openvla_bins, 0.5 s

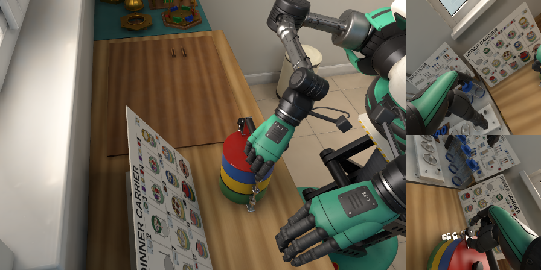R 138 80 760, -16 59 79, -59 58 -56, 16, tips 11 25 125, 20 69 126, 7 44 70, -9 40 63, -22 39 57. L 183 158 520, -2 67 74, 98 -12 14, 96, tips 15 12 123, 21 -106 124, 4 -106 125, -13 -107 122, -28 -104 102. Base. Camera 802, 2 -67 -74

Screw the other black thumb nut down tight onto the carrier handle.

128 128 128 128 128 128 0 131 141 127 127 115 126 128 128 128 128 128 128 128 128 128 128 128 128 128 128 128 255 128 128 128 128 128 128 128 128 128 128 128 128 128 128 128 128 128 128
